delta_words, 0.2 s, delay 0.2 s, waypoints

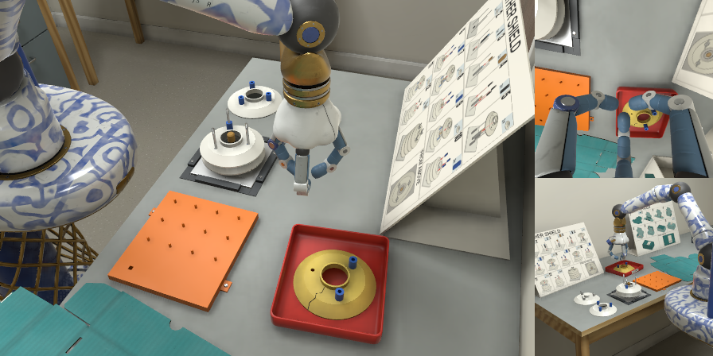R 29 507 524, 0 100 0, 76 0 -65, 17, tips 0 -17 132, 14 8 132, -14 8 132. Base. Camera 614, -4 69 72, 100 6 0

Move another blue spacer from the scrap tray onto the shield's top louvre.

R right 55 down 51 near 83 ccw 13 open 1t500500500i499499499m500500500 B500500500
